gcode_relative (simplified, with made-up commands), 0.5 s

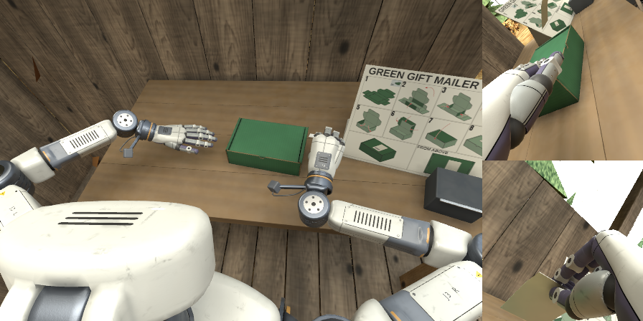R 562 -185 988, 88 -6 -47, 47 -4 88, 0, tips 16 40 124, 21 51 126, 4 52 125, -12 49 121, -27 49 110. L 520 226 877, 9 -33 -94, -25 91 -34, 29, tips 55 -104 74, 27 -142 99, 4 -153 102, -18 -145 97, -40 -123 85. Base. Camera 62 -140 1533, 56 23 -80, 25 -96 -10

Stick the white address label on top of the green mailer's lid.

T1 G91 G1 X35.2 Y107.1 Z-5.1 A-0.3 B-0.2 C1.6 S0.0
T2 G91 G1 X0.0 Y0.0 Z0.0 A0.0 B0.0 C0.0 S29.1
T2 M100 (index) -0.3 0.3 1.0
